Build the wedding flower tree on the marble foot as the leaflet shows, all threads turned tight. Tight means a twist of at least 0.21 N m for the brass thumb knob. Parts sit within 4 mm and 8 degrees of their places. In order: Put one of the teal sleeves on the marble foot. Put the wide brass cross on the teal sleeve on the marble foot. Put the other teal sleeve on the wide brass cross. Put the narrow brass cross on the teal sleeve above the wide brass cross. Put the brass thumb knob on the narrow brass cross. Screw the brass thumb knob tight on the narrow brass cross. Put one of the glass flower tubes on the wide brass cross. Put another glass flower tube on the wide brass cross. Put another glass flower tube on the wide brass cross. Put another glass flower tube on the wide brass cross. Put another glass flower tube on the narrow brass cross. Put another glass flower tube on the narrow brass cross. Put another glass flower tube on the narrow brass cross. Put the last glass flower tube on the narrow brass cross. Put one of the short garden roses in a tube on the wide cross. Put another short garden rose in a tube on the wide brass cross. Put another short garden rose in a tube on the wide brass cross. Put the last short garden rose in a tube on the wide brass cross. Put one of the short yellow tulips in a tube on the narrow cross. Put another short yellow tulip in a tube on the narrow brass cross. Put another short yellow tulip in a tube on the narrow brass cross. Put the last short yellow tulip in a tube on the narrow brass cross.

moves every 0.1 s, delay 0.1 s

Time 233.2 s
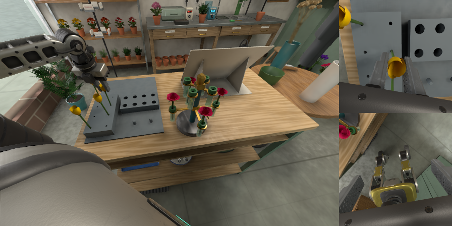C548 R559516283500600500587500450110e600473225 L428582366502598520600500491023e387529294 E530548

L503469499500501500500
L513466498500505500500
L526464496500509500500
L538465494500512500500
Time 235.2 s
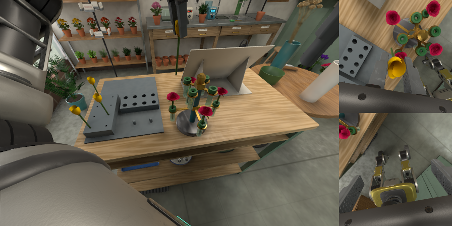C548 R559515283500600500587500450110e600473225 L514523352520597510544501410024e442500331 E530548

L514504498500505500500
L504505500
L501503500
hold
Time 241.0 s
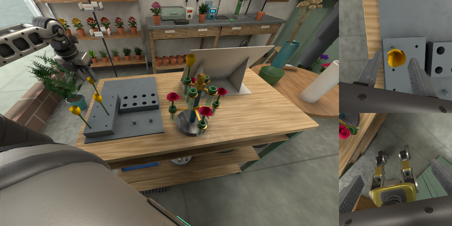C548 R559515283500600500587500450110e600473225 L409581378502598521600500490044e389528298 E530548

L500507502500500500497
hold
L500501500500500500497
hold
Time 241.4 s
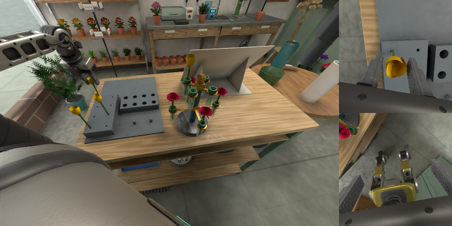C548 R559515283500600500587500450110e600473225 L409584379502598521600500490035e389528298 E530548

L500500500500500500497
hold
L500499500500500500497
hold
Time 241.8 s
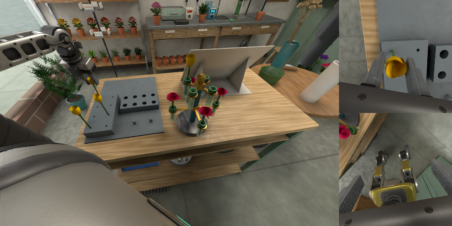C548 R559515283500600500587500450110e600473225 L409584379502598521600500490032e389528298 E530548

L500500500500500500497
hold
hold
hold
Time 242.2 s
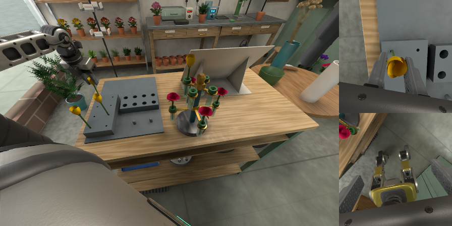C548 R559515283500600500587500450110e600473225 L409583379502598521600500490026e389528298 E530548

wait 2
L500500500500500500497
L500500500500500500496
L500500500500500500509
L500500500500500500497
hold
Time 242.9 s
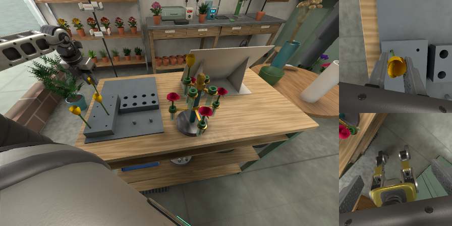C548 R559515283500600500587500450110e600473225 L409583379502598521600500490024e389528298 E530548

hold
L500500500500500500496
L500500500500500500509
hold
L500500500500500500497
L500500500500500500509
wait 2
L500490500
L500479500
L501472500
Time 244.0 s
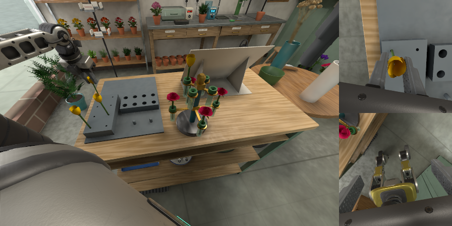C548 R559515283500600500587500450110e600473225 L409579379502598521600500490024e389528298 E530548

L503470500
L513468501500503500500
L525467501500506500500
L538470502500509500500
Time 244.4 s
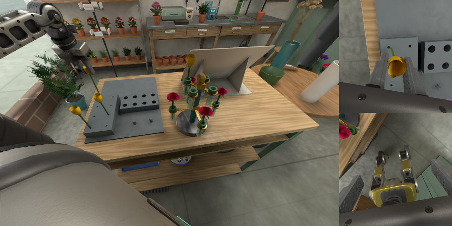C548 R559515283500600500587500450110e600473225 L414566379503598521599500486024e391526301 E530548

L546474502500511500500
L550478502500511500500
L551480502501512500500
L552481503501512500500e519489521
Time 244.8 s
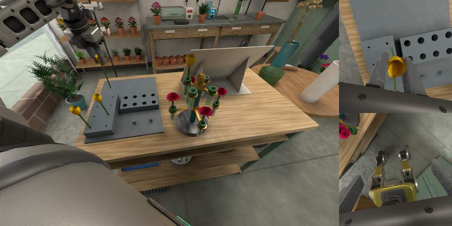C548 R559515283500600500587500450110e600473225 L435556380506598521595501470024e397524309 E530548

L552482502500512500500e521485522
L552482503500512500500e524486523
L552483502500512499500
L552483502500512499500
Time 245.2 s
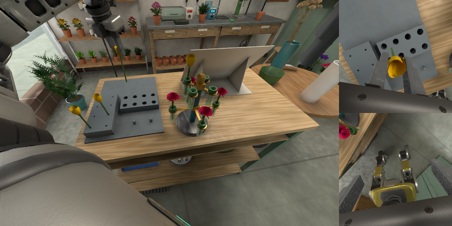C548 R559515283500600500587500450110e600473225 L457548381510598519589500454024e407518319 E530548

L552482502500512500500
L552482502501512500500
L552482502501512499500
L551482500500512499500
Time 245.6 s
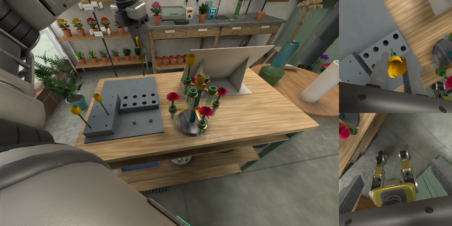C548 R559515283500600500587500450110e600473225 L476541382513598518580501440024e417514326 E530548

L551482498500512500500
L551482493501513500500
L550483488501513499500
L549483483500512499500
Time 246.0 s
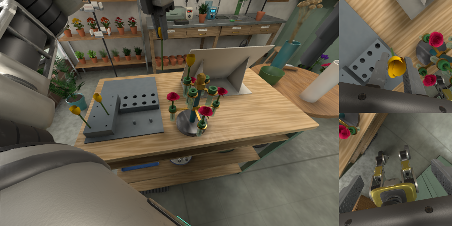C548 R559515283500600500587500450110e600473225 L501533379517597515566501425024e437507333 E530548

L547482478500512499500e531485502
L545483474501512500500
L543483471501511500500
L542484468500511499500
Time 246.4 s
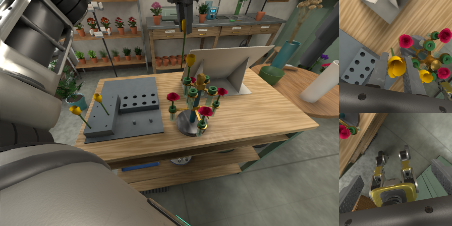C548 R559515283500600500587500450110e600473225 L521525368519597513552501415024e451502333 E530548

L540486467499511499500
L534492469500509500500
L528498474500508500500
L517504484
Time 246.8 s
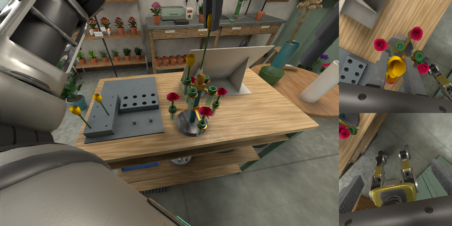C548 R559515283500600500587500450110e600473225 L535522355521597510540501408024e461499332 E530548

L507508493
L502506499500501500500
hold
L500500500
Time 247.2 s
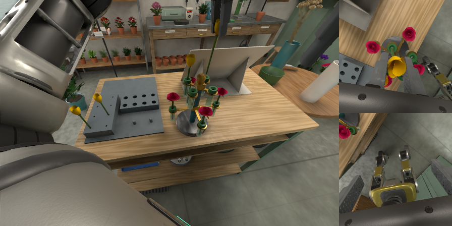C548 R559515283500600500587500450110e600473225 L538524354521597509538501407024e462499332 E530548

hold
hold
L499505500
L499511499
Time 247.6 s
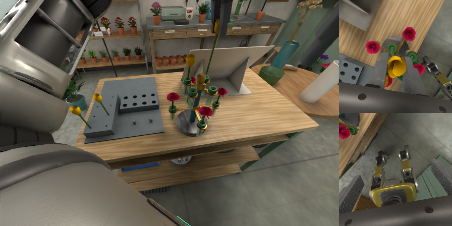C548 R559515283500600500587500450110e600473225 L537524354521597509538501407024e461500332 E530548

L499515499
L500517500
L500523501
L499529501
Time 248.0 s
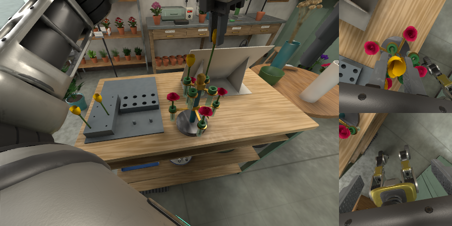C548 R559515283500600500587500450110e600473225 L537532353521597509538501407024e459504334 E530548

L499531501
L500528501
L500521500
L500513500
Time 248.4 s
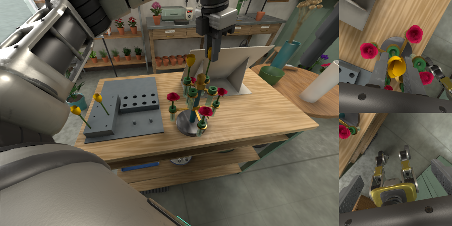C548 R559515283500600500587500450110e600473225 L537544354521597509537501407024e457509335 E530548

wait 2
L500500500
hold
L500500500500500500520
hold
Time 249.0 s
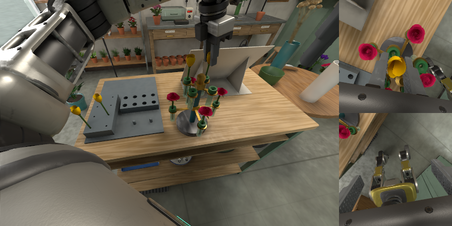C548 R559515283500600500587500450110e600473225 L537545354521597509538501407024e457510336 E530548

hold
hold
L500498500
L498489499
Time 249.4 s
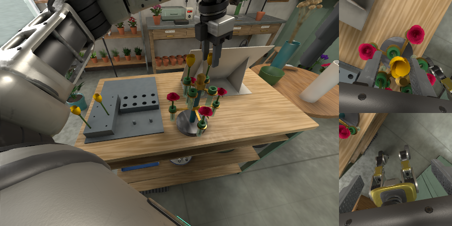C548 R559515283500600500587500450110e600473225 L537545354521597509538501407044e457510336 E530548

L495477498
L493464497
L490456497500499500500
L479463496500496500500e488481494
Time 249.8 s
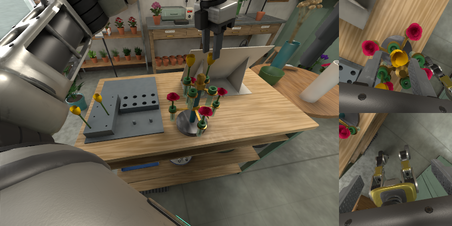C548 R559515283500600500587500450110e600473225 L535534353522597509538501407044e456504334 E530548

L467478497500493500500e474490496
L456496497499490500500e461501497
L450510497499489501500
L448517497500488501500
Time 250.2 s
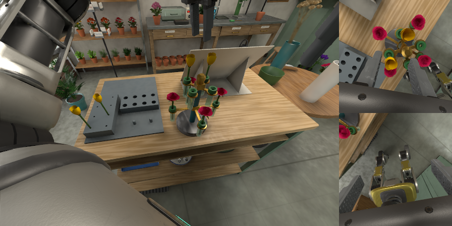C548 R559515283500600500587500450110e600473225 L520527352520597511548500412044e441503332 E530548

L448519497500488501500
L448520496499488500500
L448520496499488500500
L449520497499488501500
